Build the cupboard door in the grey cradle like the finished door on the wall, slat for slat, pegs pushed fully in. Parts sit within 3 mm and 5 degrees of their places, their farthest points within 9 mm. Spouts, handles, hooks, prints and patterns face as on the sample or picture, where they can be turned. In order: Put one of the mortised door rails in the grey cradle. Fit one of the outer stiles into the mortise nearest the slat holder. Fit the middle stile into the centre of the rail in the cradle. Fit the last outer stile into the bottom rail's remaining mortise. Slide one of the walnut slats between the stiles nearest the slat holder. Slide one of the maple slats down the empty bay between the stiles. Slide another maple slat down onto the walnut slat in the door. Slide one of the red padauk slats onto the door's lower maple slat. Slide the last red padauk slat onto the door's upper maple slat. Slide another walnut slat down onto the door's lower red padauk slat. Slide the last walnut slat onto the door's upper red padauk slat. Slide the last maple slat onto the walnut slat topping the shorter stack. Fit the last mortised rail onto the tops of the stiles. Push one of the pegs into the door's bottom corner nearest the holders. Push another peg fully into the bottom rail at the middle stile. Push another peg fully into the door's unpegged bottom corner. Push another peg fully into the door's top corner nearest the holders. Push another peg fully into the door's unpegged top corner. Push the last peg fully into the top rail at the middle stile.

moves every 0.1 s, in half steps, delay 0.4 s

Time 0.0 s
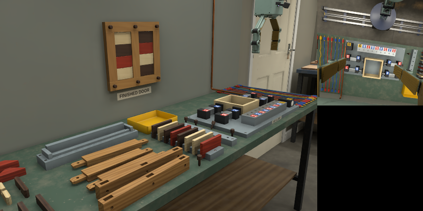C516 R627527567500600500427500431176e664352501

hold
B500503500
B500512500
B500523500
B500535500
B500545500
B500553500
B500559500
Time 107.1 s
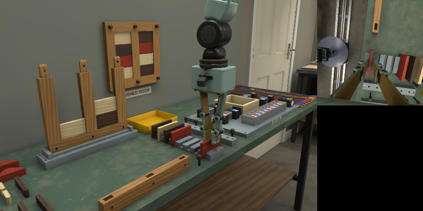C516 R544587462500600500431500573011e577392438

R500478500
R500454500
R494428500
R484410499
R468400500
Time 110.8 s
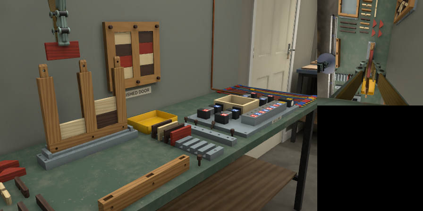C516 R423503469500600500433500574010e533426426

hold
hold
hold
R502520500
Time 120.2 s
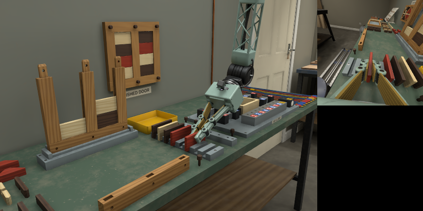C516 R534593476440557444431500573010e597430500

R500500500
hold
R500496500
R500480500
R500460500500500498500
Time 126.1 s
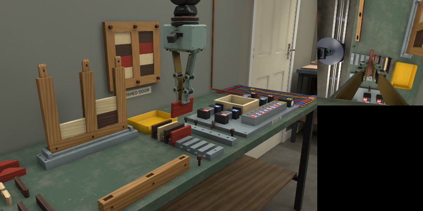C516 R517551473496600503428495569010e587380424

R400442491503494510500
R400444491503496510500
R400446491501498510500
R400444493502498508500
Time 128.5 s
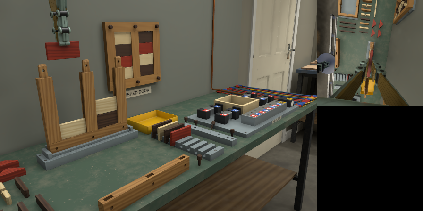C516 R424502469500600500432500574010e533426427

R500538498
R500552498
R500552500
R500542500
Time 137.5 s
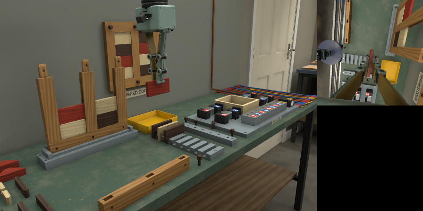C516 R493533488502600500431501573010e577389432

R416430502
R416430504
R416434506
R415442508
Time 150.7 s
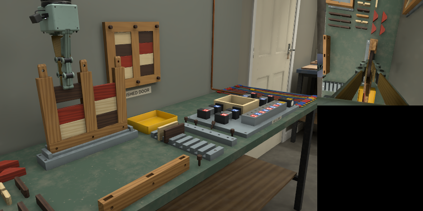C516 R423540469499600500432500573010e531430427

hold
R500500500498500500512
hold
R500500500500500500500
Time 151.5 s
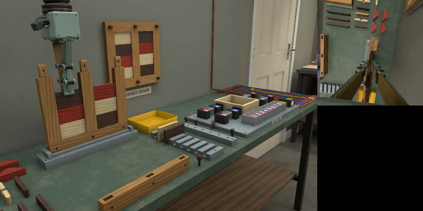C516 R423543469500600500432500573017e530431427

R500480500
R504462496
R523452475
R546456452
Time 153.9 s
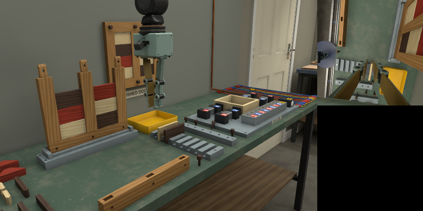C516 R502565487499600499430500572023e570396439

R519540511
R510530507
R502520502
R500512500
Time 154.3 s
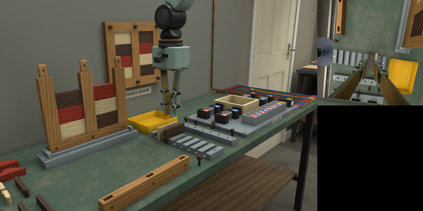C516 R513577494499600499432500573023e572400447

hold
hold
hold
R504512496
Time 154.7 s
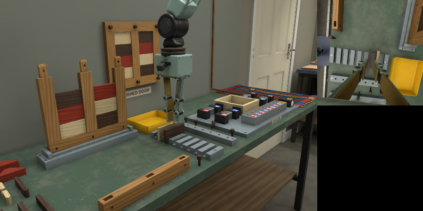C516 R514580494499600500432500573023e570402449

R506524496502502498500
R504530496
R500524498
R500518500
R500512502
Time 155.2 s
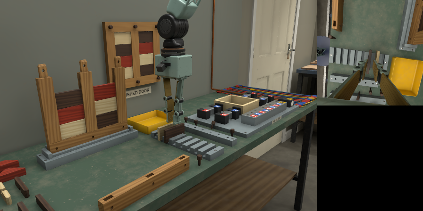C516 R514582494499600500432500573023e569403450

hold
R500500500
hold
hold
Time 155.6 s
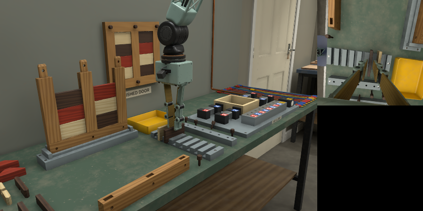C516 R514587494500600501432500574023e567406451

R500500500500500500477
hold
hold
hold
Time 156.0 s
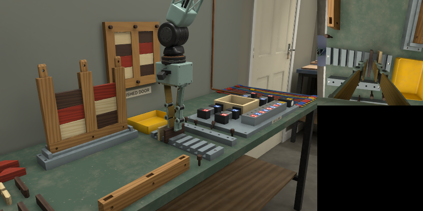C516 R514587494500600501432499574023e567406451

R500496500
R500480500
R500458500
R498432500
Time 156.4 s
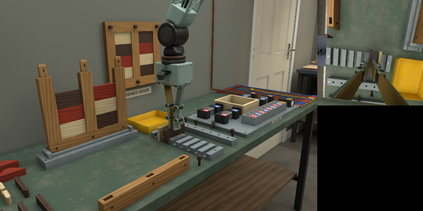C516 R514587494500600501432500574011e567406451

R496414500498500498500
R490400499496500496500
R482398497492502492500
R466402496489504485500
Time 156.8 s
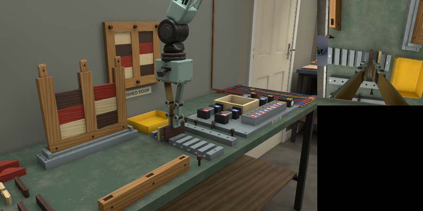C516 R514581494500600501432499574010e571401448

R450410495487506481500
R436418493489506481500
R428424492491504486500
R424426492494500492500
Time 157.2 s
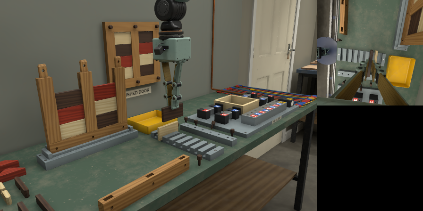C516 R512560493503600498433503574010e576394442

R424428492
R424426492502498502500
R424428492504498506500
R424428492504498508500
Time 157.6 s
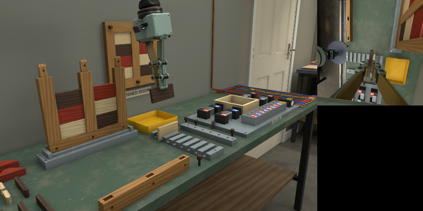C516 R498542492514599491437516576010e568399441

R424428492504498508500
R422428494505496510500
R420430494505496510500
R420432496505498512500
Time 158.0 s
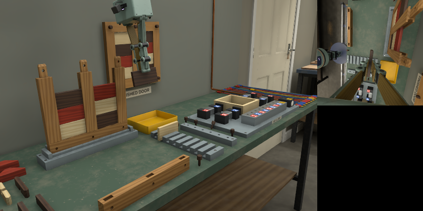C516 R482526491513599493435514575010e564400437

R418438500505498512500
R426452504505498510500
R437472509505498510500
R453492512
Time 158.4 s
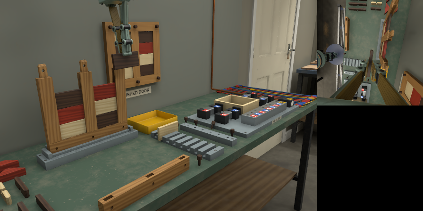C516 R466510490507600496433508574010e560403434

R471502511
R484510509
R492508506
hold
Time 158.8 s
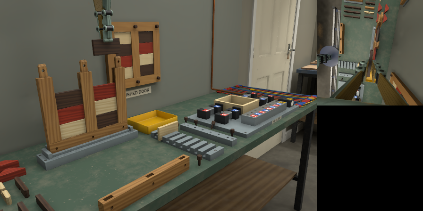C516 R452501491501600500432501573010e554408435

hold
hold
hold
hold
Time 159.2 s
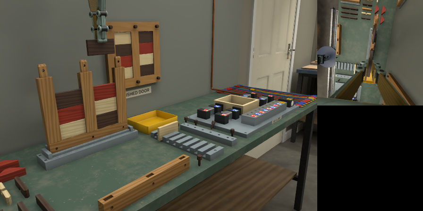C516 R449502493500600500432500573010e552410436

R496516502
R494532502
R494548502
R498552500
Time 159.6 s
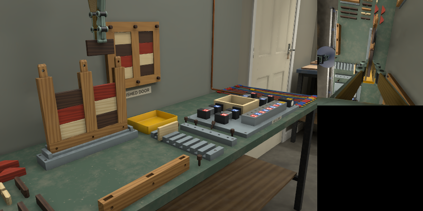C516 R449502493500600501432500573010e552410436

R500546500
R500534500
R500526500
R500530500
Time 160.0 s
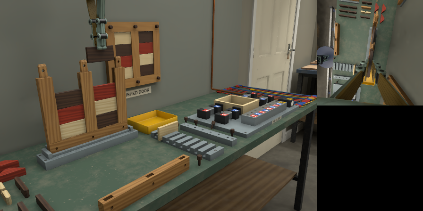C516 R448513493501600500432500573010e551412437

R500542500
R498550500
R498546498
R498536498
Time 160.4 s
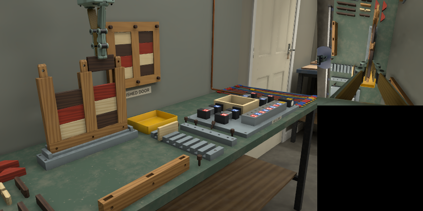C516 R448518493500600500432500573010e550413437

R500522500
R500516500
hold
hold
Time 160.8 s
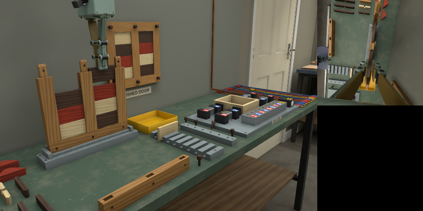C516 R448527493500600500432500573010e548415438

R500500500
hold
hold
R500500500500500500512
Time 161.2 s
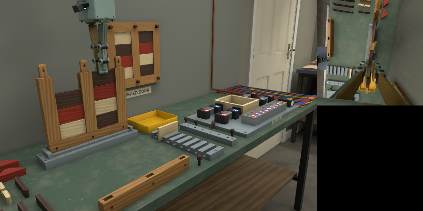C516 R448530493500600501432500573010e548415438

hold
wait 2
R500490500
R502470500
R515454487
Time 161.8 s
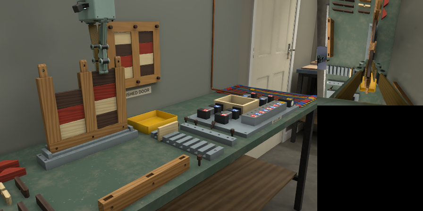C516 R448530493500600501432500573023e548415438

R536452462
R557464441
R574482432
R583508446
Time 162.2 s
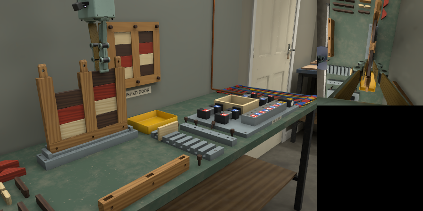C516 R449524492500600500432500573023e550412436

R588534468498498498500
R584558498
R577572522
R570578536
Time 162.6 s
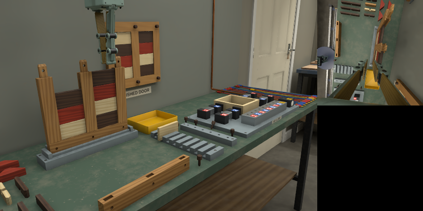C516 R461520480499600501432498573023e563397427

R566578541
R564578543498500498500
R562578543
R562580543
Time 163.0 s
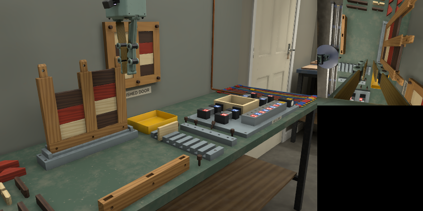C516 R480535482499600501431499572023e570393429

R562580543
R558582541
R554586539502502500500
R546582532
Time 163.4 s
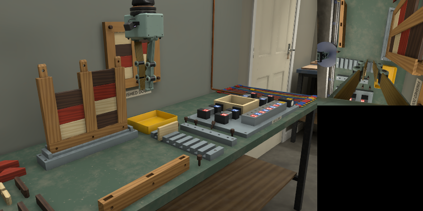C516 R492550490500600499431500572023e571396438

R535570522
R519556513
R510540507
R504526502
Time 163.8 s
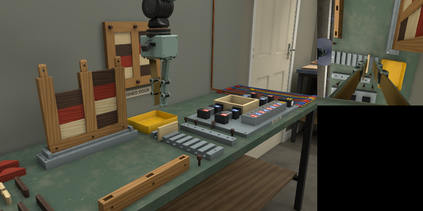C516 R504568498499600499431500573023e570401448

R500514500
R500506500
hold
R500502500
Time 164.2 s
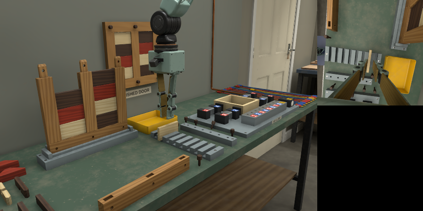C516 R508579501499600499431500573023e568406452

hold
hold
hold
R504512496
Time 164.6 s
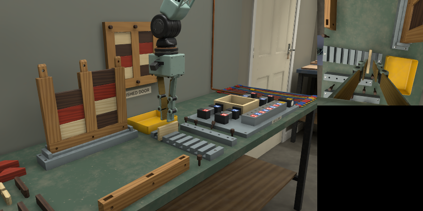C516 R508580501499600500431500573023e568406452

R506524494
R504530496
R502524500
R500518500
R500512500
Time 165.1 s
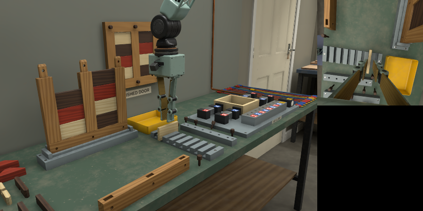C516 R508582500500600500431500573023e567407453

hold
hold
hold
R500500500500502500477
